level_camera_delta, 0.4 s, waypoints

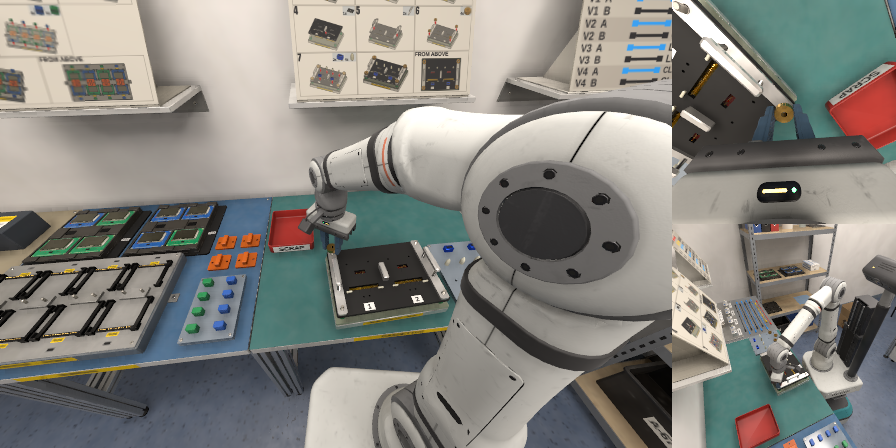R -11 454 397, 0 100 0, -88 0 48, 26. Base. Camera 549, 0 68 73, 100 0 0

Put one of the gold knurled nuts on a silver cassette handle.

R500510500500500500474
